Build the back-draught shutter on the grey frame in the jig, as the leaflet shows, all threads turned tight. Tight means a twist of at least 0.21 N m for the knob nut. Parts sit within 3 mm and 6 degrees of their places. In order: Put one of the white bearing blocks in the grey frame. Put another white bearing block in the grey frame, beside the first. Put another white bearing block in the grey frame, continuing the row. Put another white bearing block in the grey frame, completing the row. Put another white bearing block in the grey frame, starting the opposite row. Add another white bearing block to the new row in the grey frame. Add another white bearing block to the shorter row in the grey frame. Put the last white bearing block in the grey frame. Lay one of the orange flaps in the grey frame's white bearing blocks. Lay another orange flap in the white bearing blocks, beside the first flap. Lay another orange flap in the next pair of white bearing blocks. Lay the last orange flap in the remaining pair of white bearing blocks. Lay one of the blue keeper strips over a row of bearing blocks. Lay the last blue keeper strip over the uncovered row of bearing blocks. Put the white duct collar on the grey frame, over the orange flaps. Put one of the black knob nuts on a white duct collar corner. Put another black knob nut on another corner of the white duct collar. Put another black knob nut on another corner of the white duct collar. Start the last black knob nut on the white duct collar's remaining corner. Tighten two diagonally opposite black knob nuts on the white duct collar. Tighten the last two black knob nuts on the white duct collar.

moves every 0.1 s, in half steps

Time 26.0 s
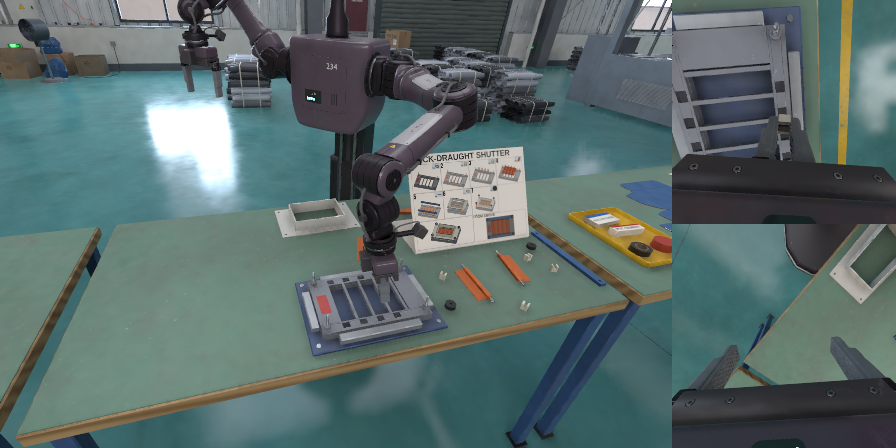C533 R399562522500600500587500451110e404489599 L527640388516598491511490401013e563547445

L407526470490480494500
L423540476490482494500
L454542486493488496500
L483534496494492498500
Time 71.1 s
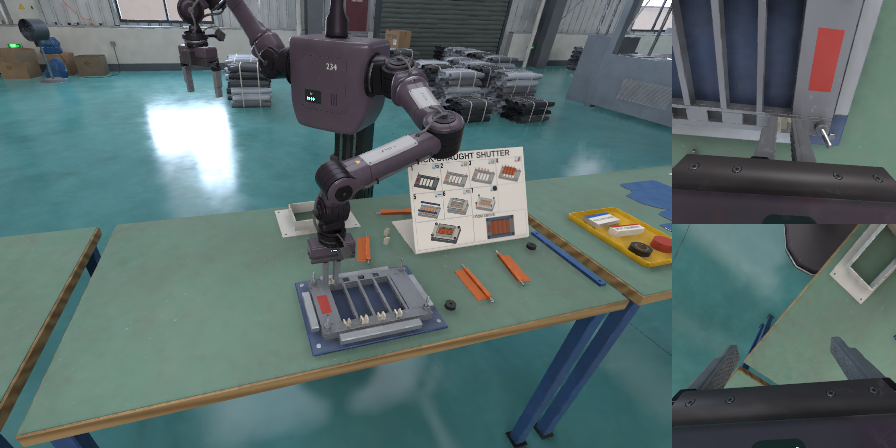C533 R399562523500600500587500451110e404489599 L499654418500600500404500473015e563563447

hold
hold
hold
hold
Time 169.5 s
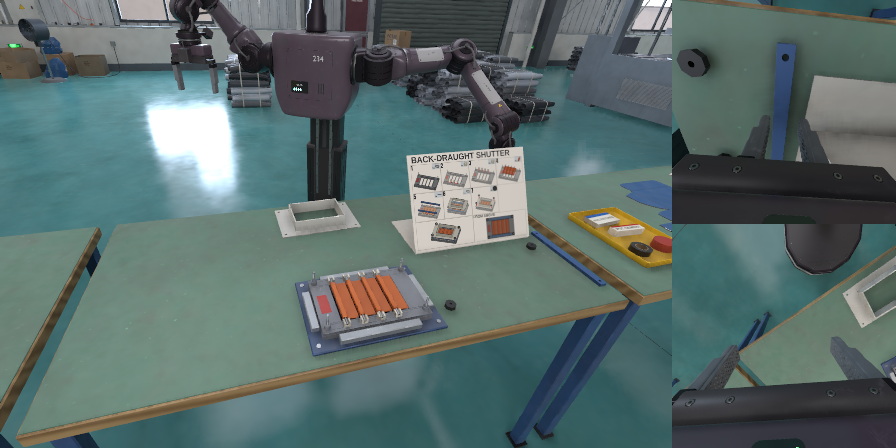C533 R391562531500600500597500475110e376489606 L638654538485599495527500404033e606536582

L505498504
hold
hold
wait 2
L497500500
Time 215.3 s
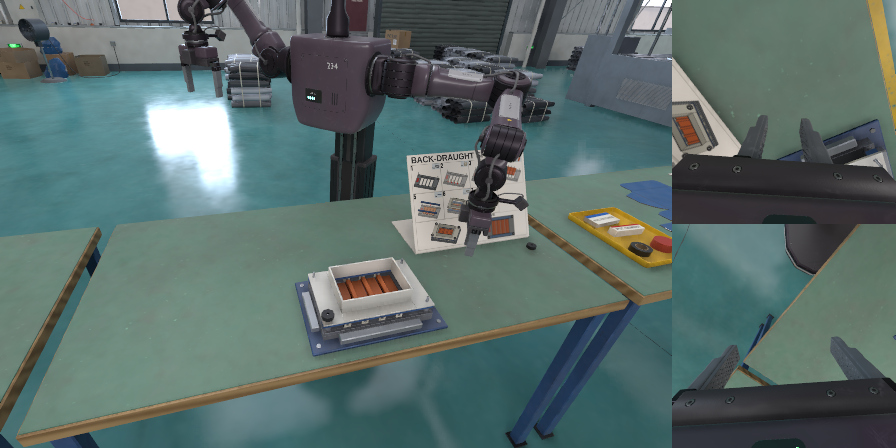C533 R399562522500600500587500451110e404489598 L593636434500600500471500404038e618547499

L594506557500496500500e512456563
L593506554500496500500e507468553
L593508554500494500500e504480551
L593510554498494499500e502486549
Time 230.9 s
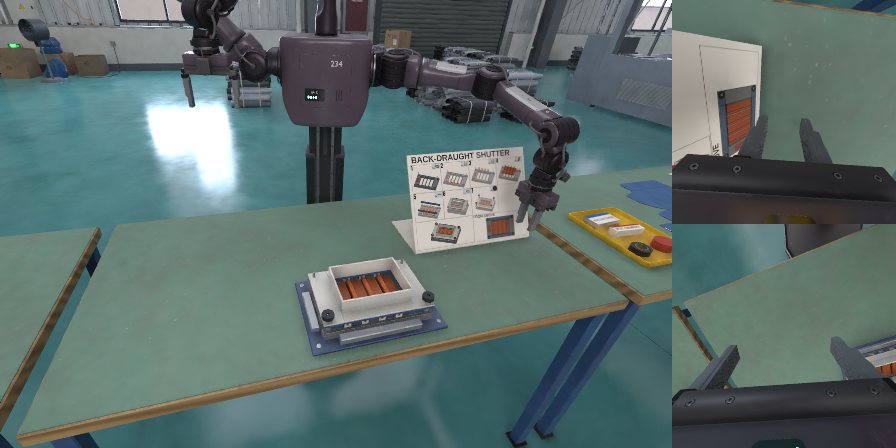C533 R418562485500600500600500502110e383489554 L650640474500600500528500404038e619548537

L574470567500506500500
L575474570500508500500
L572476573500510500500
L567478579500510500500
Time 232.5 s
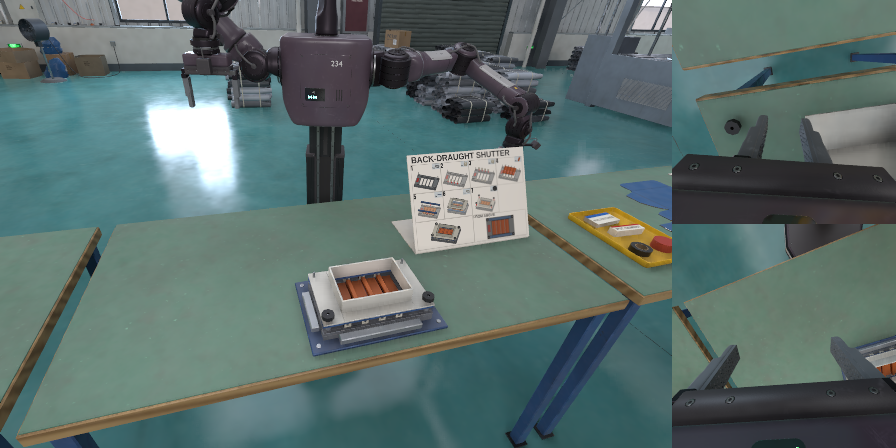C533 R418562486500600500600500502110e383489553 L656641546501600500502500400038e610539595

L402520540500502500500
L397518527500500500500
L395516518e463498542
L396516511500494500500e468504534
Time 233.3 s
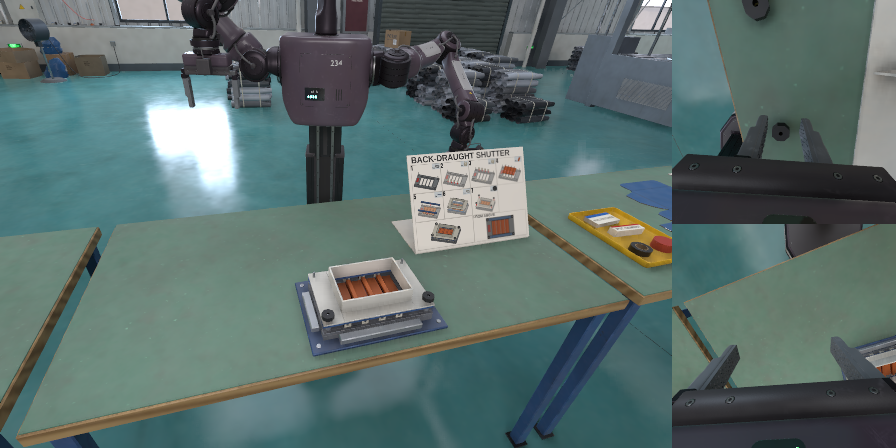C533 R418562486500600500600500502110e383489553 L612651553501600500510500401038e600531608

L462522501502492501500e522482471
L485512503e513494482
Le503496497
hold
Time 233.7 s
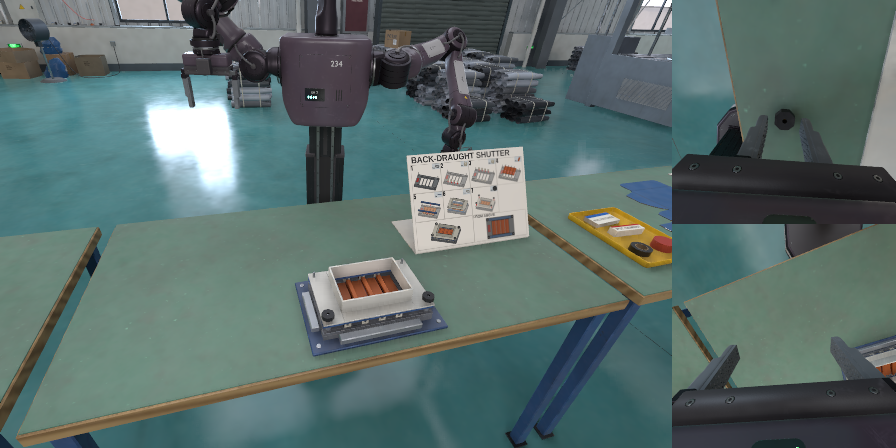C533 R418562485500600500600500502110e383489553 L607654554500600501514501401038e603529604

hold
L499500502
hold
L497506500
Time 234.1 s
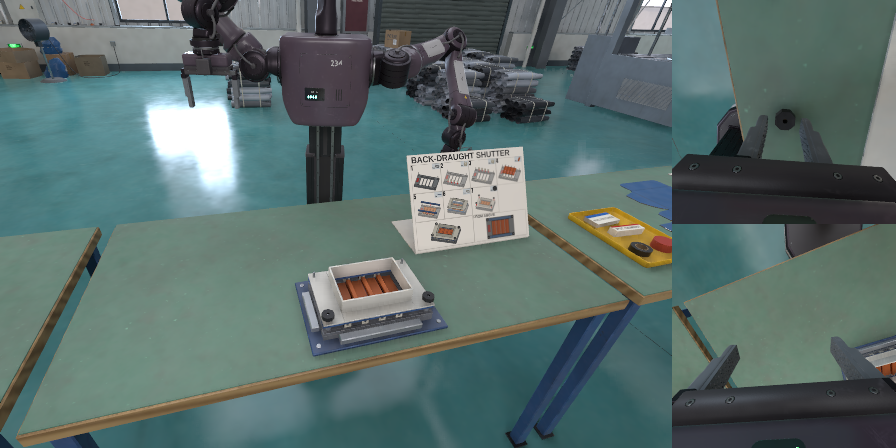C533 R418562486500600500600500502110e383489553 L607654554500600501514501401038e603529604

L491518498498498499500
L491528498
L496530499
L498524499
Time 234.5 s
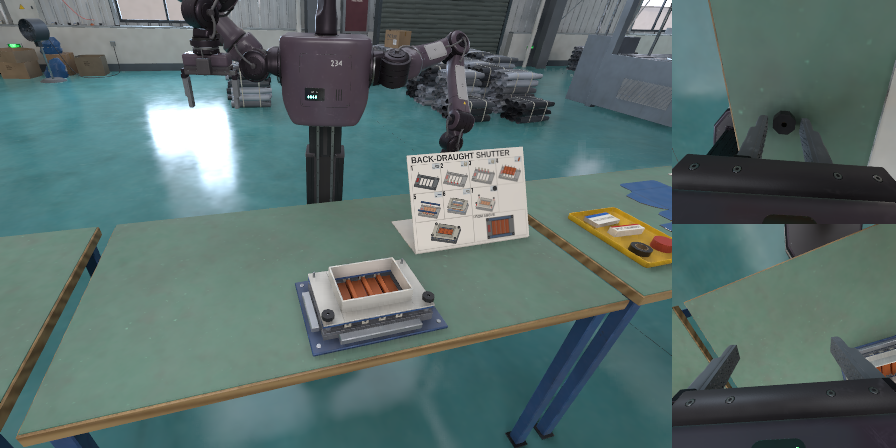C533 R418562486500600500600500502110e383489553 L605659553500600500515500401038e605532601

hold
hold
hold
hold
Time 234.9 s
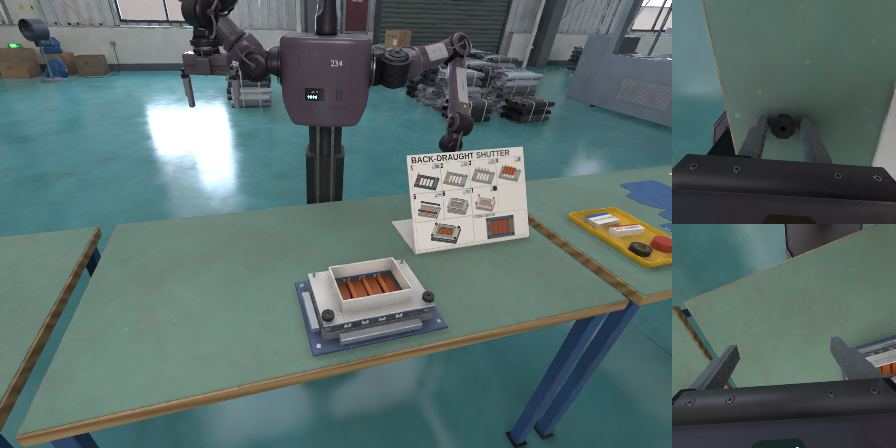C533 R418562485500600500600500502110e383489553 L605661553501600500515500401038e606533600

L499500502500500500462
hold
hold
hold
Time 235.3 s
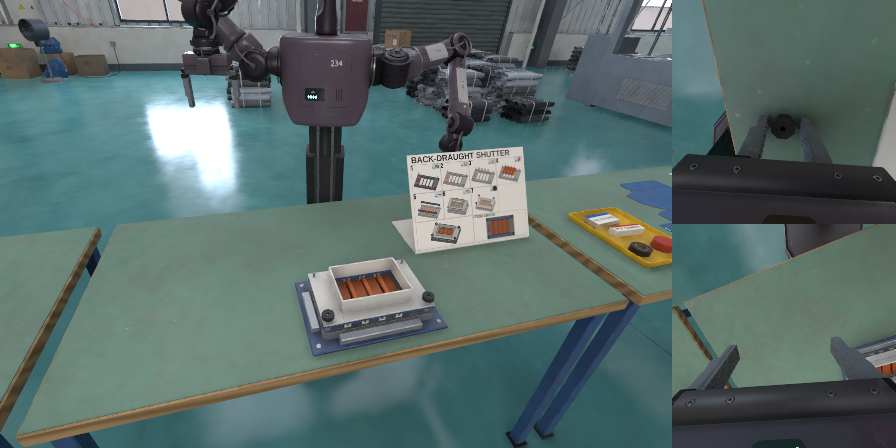C533 R418562485500600500600500502110e383489553 L605661553500600500515500401038e606533600

hold
hold
hold
hold
L499490502
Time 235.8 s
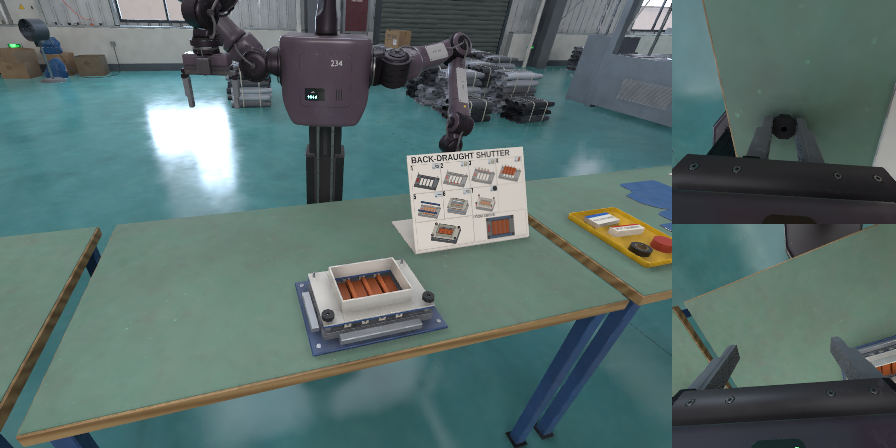C533 R418562485500600500600500502110e383489553 L605661553500600500515500401026e606533600

L496474502
L482458490499502502500
L462446470e489490509
L444454452500502500500e508506491
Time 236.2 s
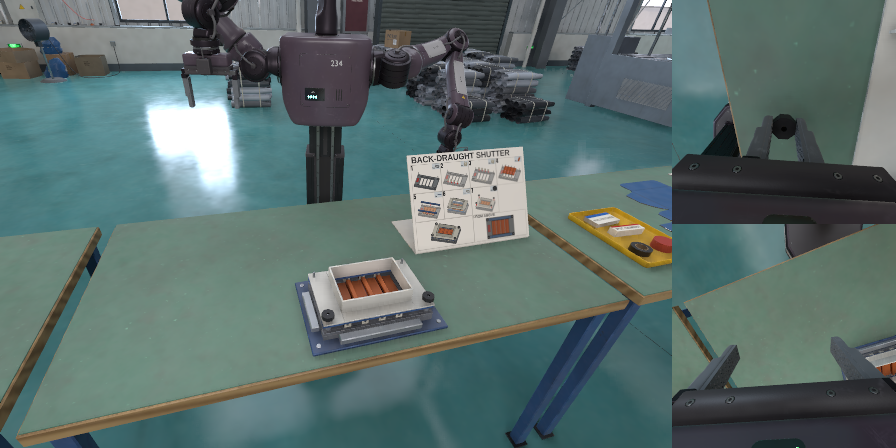C533 R418562486500600500600500502110e383489553 L600651548500600499514499401026e604530602

L429474439e533522462
L423492431e552538431
L420504431e560550406
L418506432
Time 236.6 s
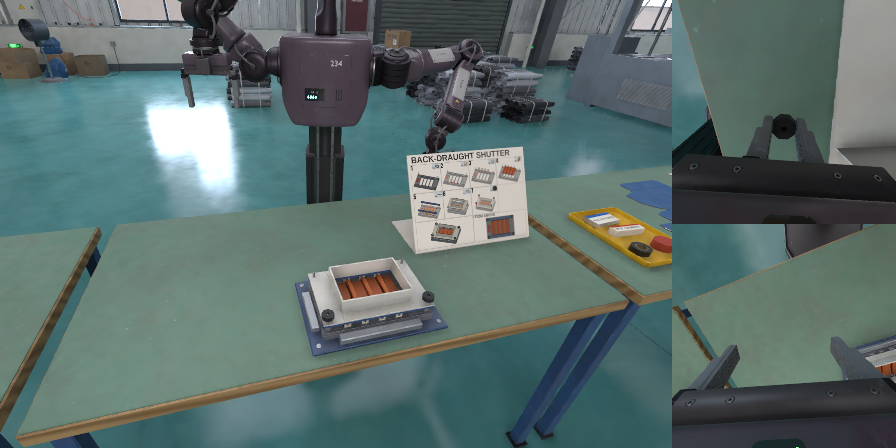C533 R418562485500600500600500502110e383489553 L583650533500600500513500401026e614537589

L416504435500500500500
L412500443
L408494447
L406490450
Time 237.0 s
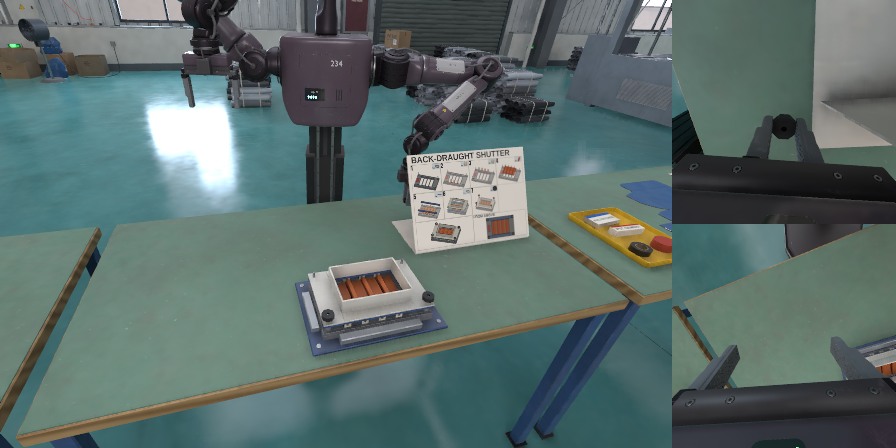C533 R418562485500600500600500502110e383489553 L563650520500600500513500401026e621547557

L403486456
L401480465500498500500e457526339
L399474471e439518344
L400472469500498500500e421504353
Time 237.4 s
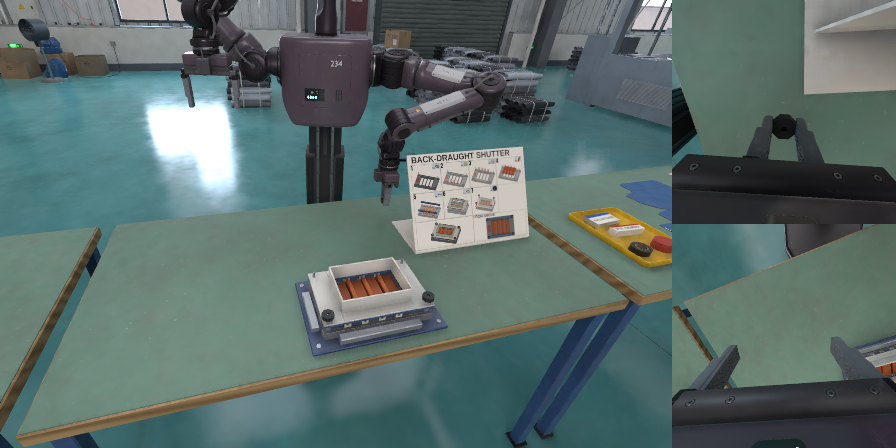C533 R418562485500600500600500502110e383489554 L541645512500600500513500401026e613553522

L400474466e402476360
L409478456e396458384
L416484441e406458413
L427494432e420470436
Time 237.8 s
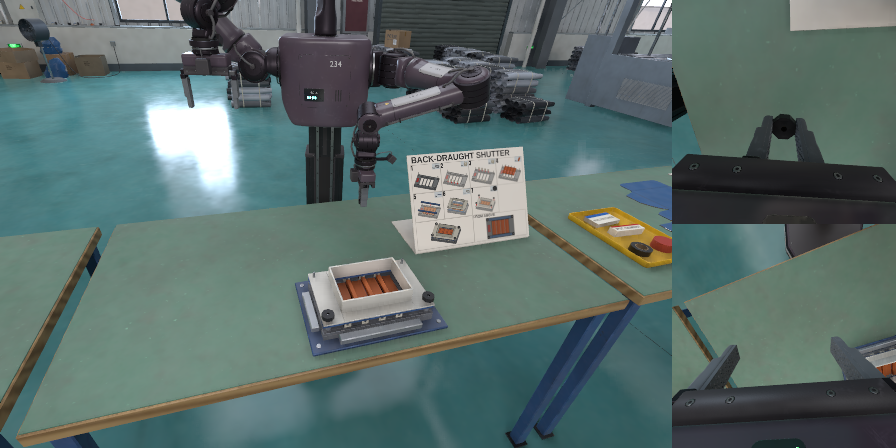C533 R418562485500600500600500502110e383489554 L522641500501600500514500401026e592546496

L439504424
L457514434
L476522461
L490520481
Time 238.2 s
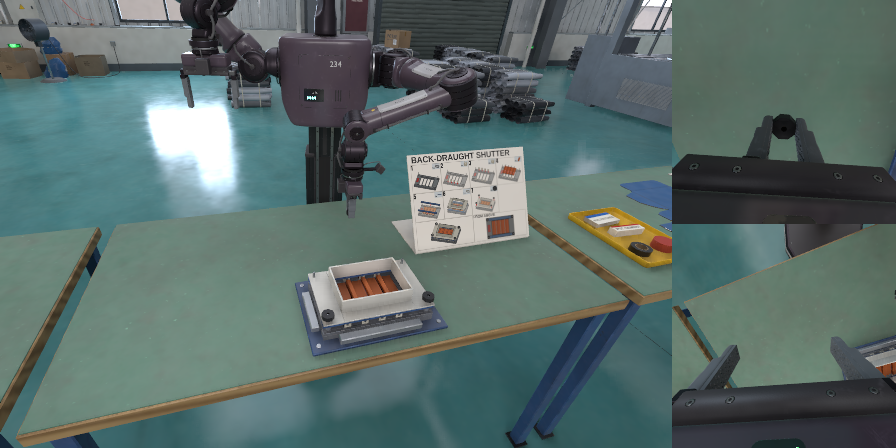C533 R418562485500600500600500502110e383489554 L513645488500600500514500401026e581546490

hold
hold
hold
hold
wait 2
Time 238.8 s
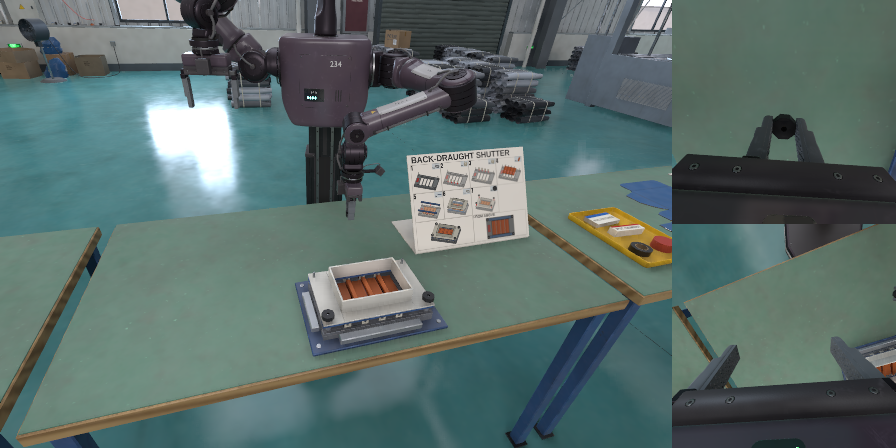C533 R418562485500600500600500502110e383489554 L513646487500600500514500401026e580546489

L503500503
L505500504
hold
hold
L502500501
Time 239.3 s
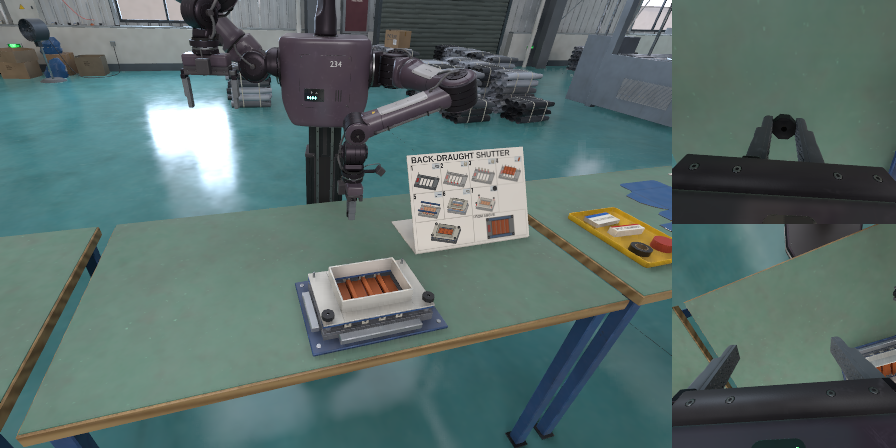C533 R418562485500600500600500502110e383489554 L514646487500600500514500401026e581546490

hold
B506497506
B516492515
B527486525
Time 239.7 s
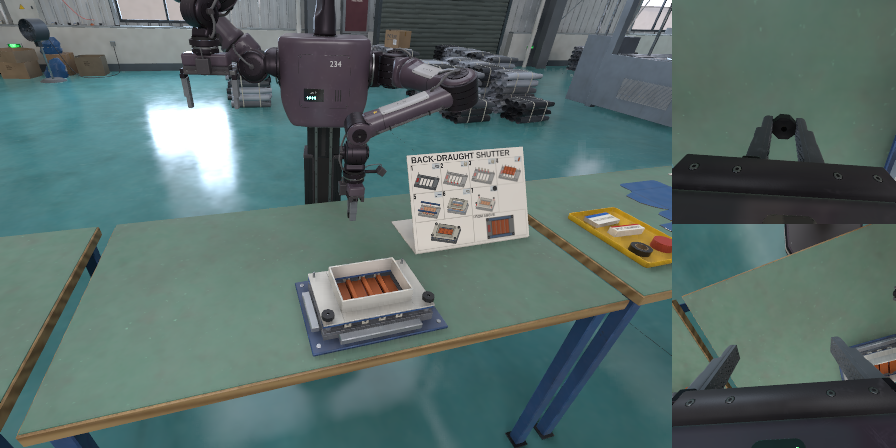C533 R419561480500600499600500505110e382489549 L514646485500600499517500401026e581547488

B535482533
B542479539
B545478543
B545478543
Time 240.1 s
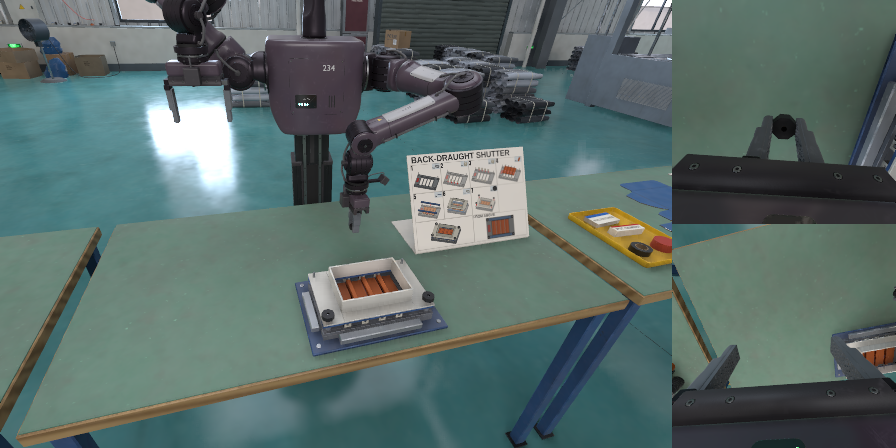C533 R421562451500600500598500517110e378489518 L516646468500600500529500404026e582547482

B542480540
B536483534
B527486526
B517491517
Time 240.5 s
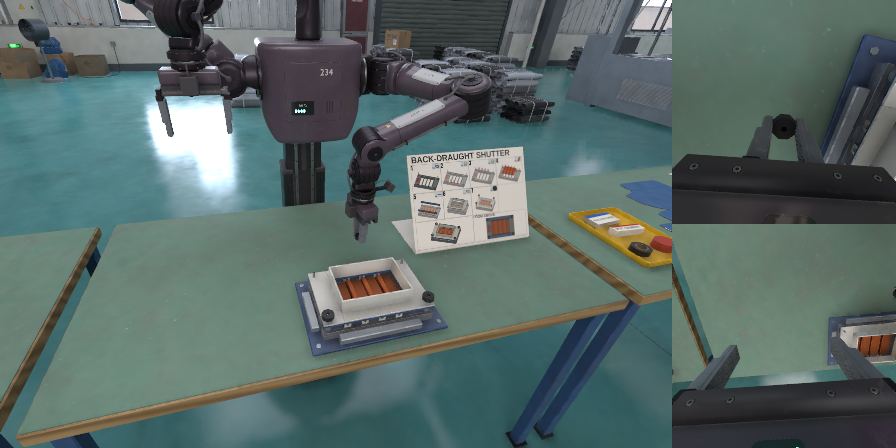C533 R427562430500600500596500527110e377489491 L520646456500600500538500408026e584547476

hold
hold
hold
hold
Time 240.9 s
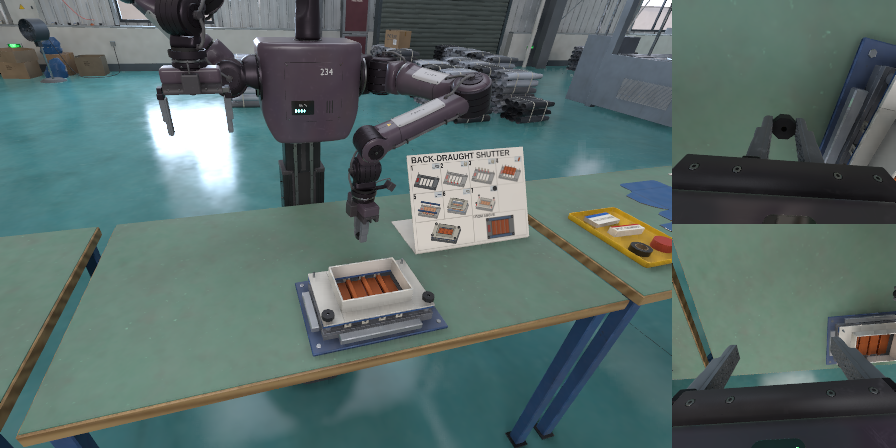C533 R428561431500600500596500527110e377489488 L520646457500600500539500408026e584546475

hold
hold
hold
hold
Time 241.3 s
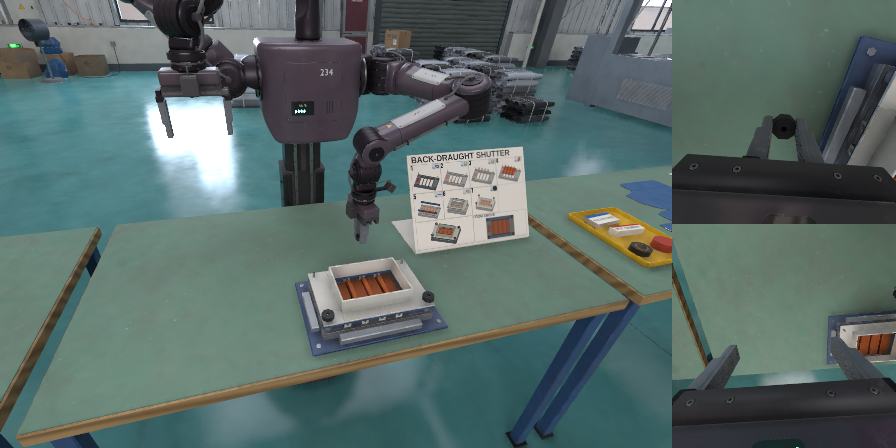C533 R427562429500600500596500527110e377489487 L520646456500600500539500408026e584547475

hold
hold
L500486500
L495470493
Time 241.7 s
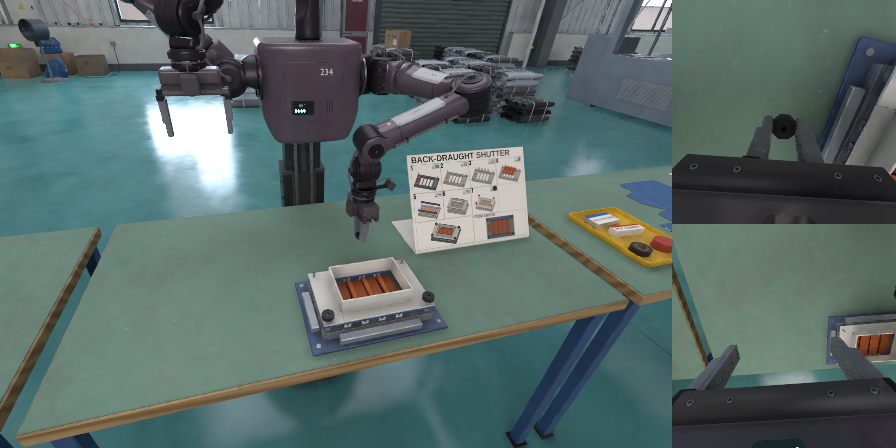C533 R427562430500600500596500527110e377489488 L520645456500600500539500408026e584546475

L480454475
L464446456e456448468
L450452441e440444459
L442464432e427452459
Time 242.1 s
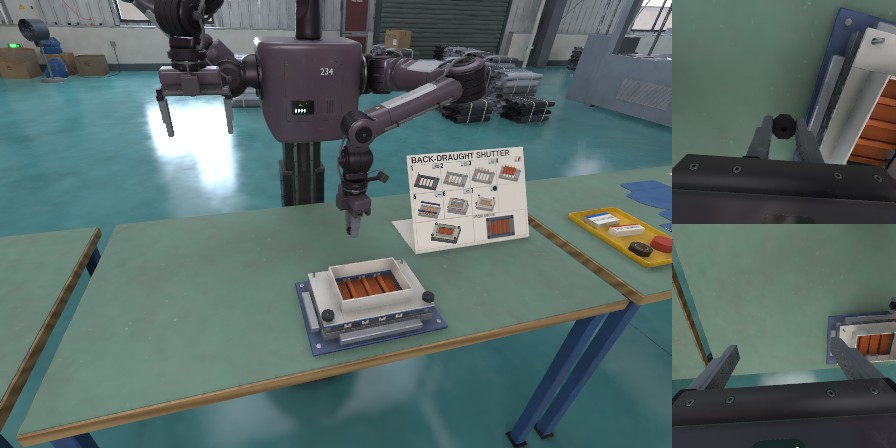C533 R428562430500600500596500527110e377489487 L511634445500600500539500408026e576537469

L441476428e425468462
L441480425e427484466
L441486425
L442490426
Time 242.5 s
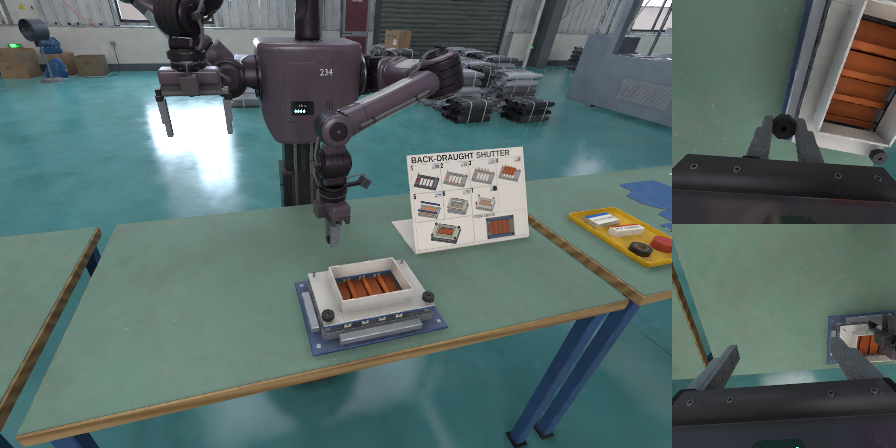C533 R427562430500600500596500527110e377489488 L497630428500600501539501408026e559532461

L444498430
L450504438
L470516461
L487522484
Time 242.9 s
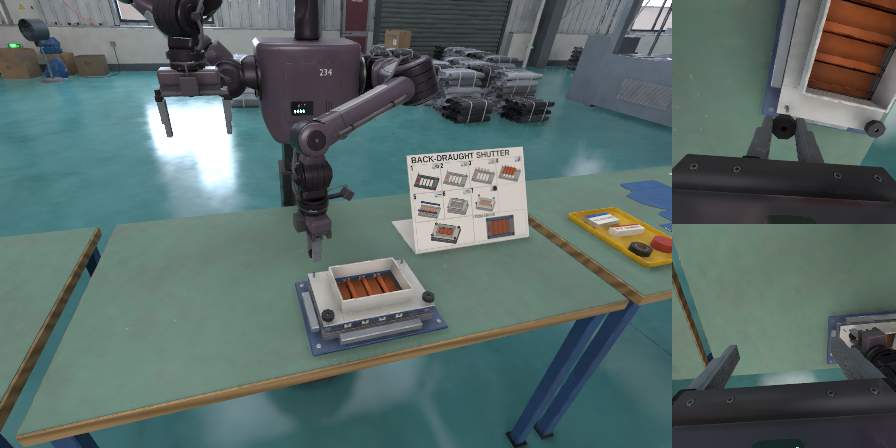C533 R427562430500600500596500527110e377489488 L488633416500600501538501408026e544535457

L500516497
hold
hold
hold
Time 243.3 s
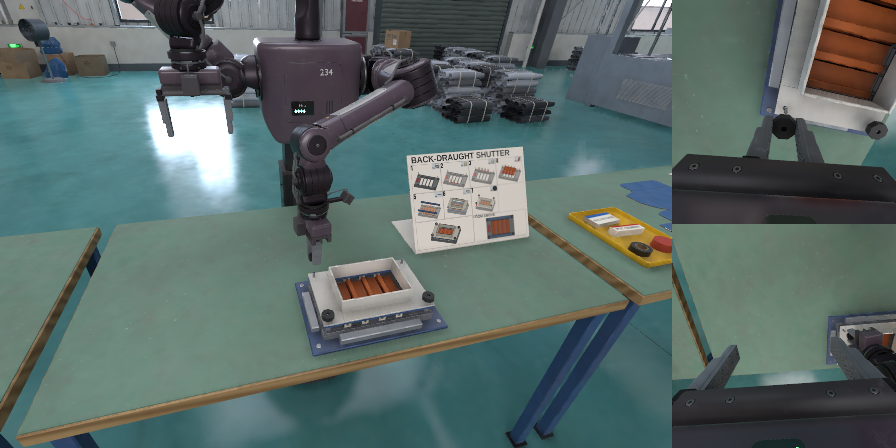C533 R428562430500600500596500527110e377489488 L488634416500600500539500408026e544537457

L500512503
L502526501501500498500
L503534500
L501534498
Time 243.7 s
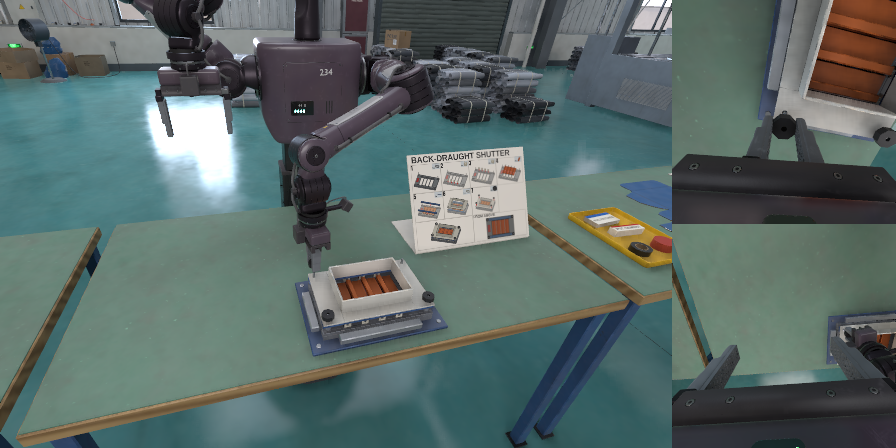C533 R427562430500600500596500527110e377489488 L488640415501600501538501408026e542540456

L502528501498498499500
L502518501
L502516504
L502518504
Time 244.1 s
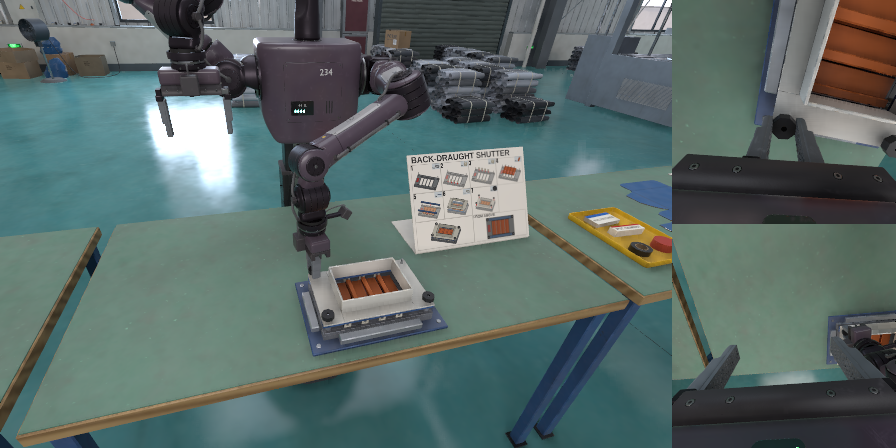C533 R427562430500600500596500527110e377489488 L488645415501600500539500408026e541543456

hold
hold
L502498504
hold
L502498504500500500512
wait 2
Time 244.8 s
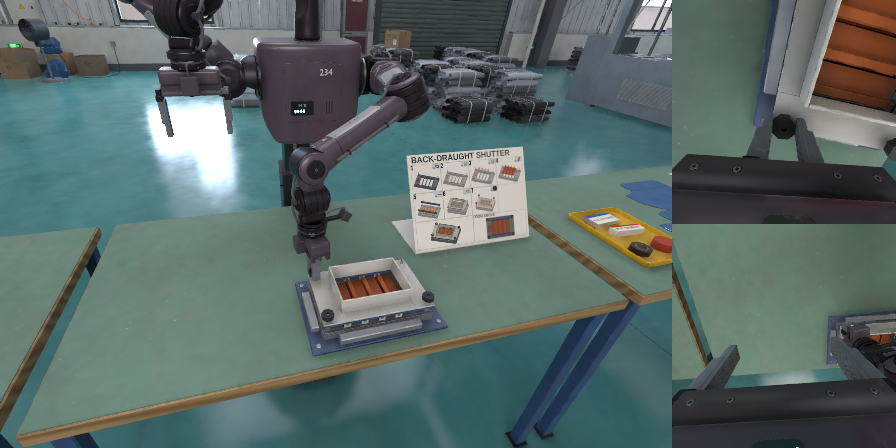C533 R427562430500600500596500527110e377489488 L488646415501600500539500408026e541544456

hold
hold
hold
L502496501e494492498
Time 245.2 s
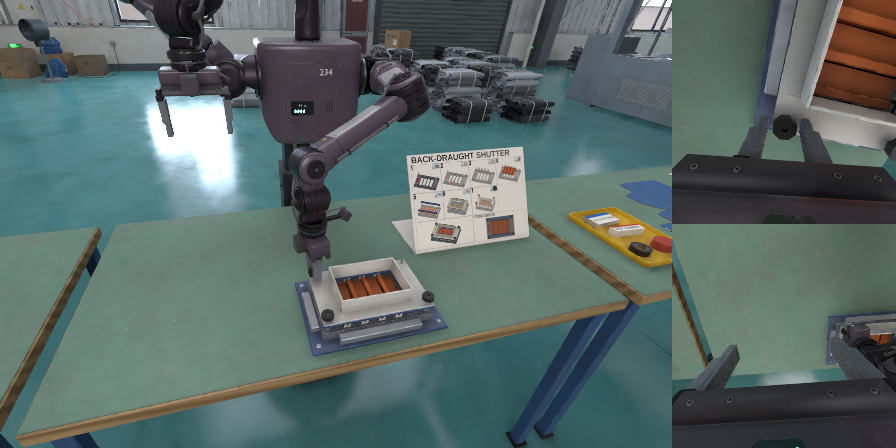C533 R427562430500600500596500527110e377489488 L488646415501600501539500408038e541544456

L502482501
L503464505
L516448519
L528444538
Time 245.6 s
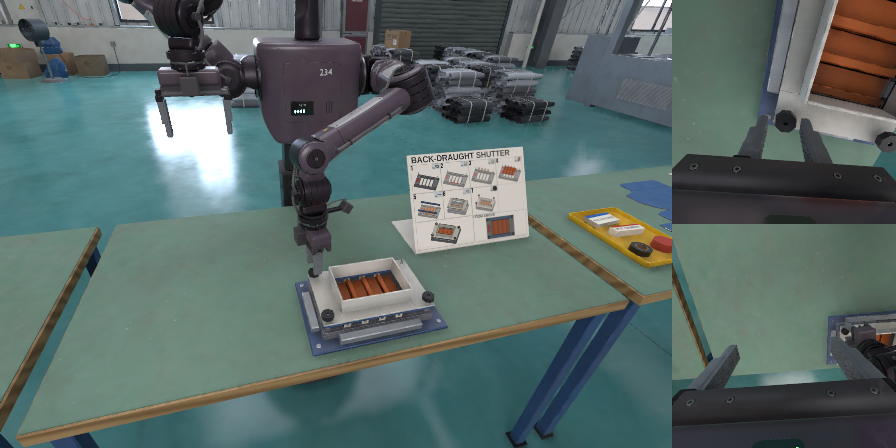C533 R427562430500600500596500527110e377489488 L489639417501600500539500408038e543539457

L548462560499500502500
L563484580500500503500
L569498588e587490530
L566502589e579490534
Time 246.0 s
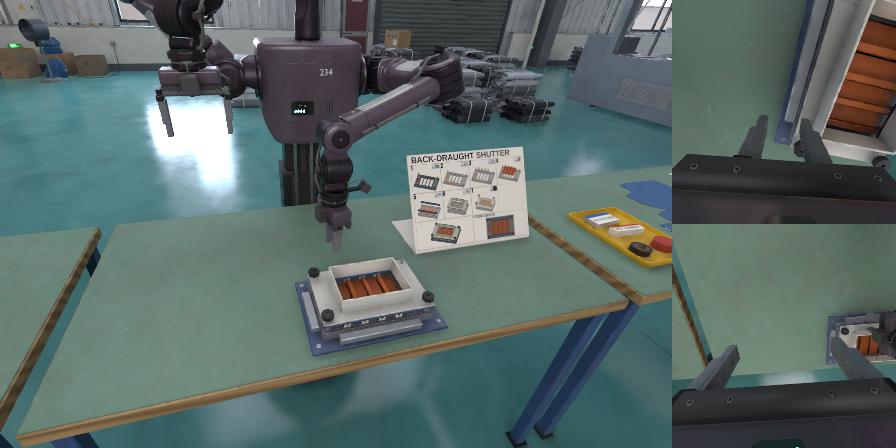C533 R428562430500600500596500527110e377489488 L502634432500600500539500408038e563535462

L565506587e578498538
L563514586e571504540
L558530577e561512537
L547542562
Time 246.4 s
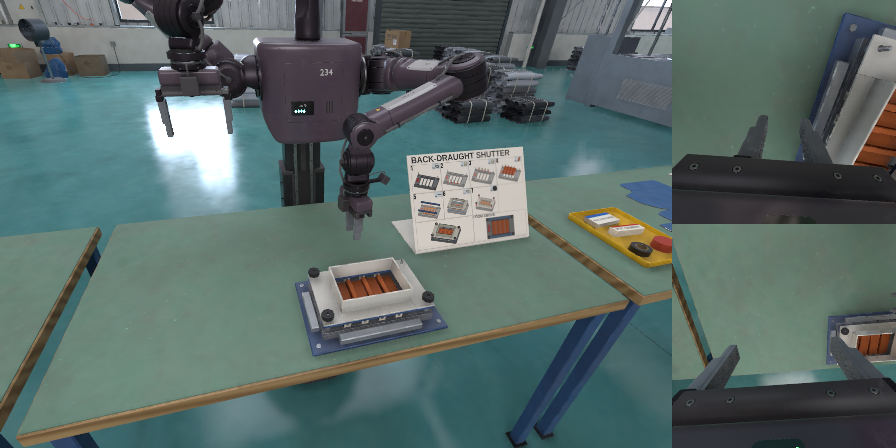C533 R427562430500600500596500527110e377489488 L515638450500600500539500408038e578535471

L528544538500498500500
L511538515
L502522504
hold
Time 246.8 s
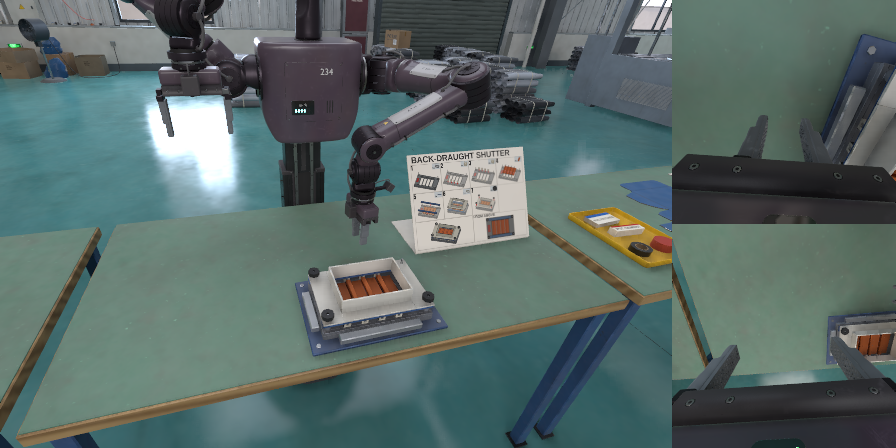C533 R428562430500600500596500527110e377489487 L519646455500600500540500408038e581540472

hold
hold
B500501500
B500509500
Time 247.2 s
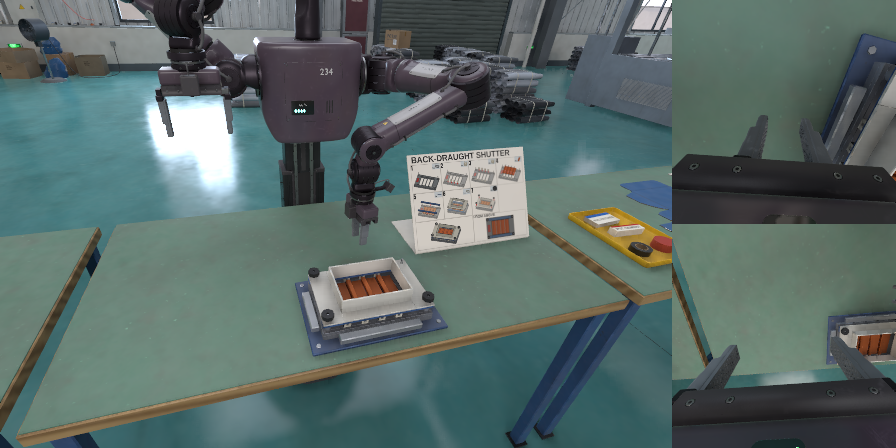C533 R427562430500600500596500527110e377489487 L519646455500600500540500408038e581540472

B500523499
B500538499
B500546499
L512500505 B499546499
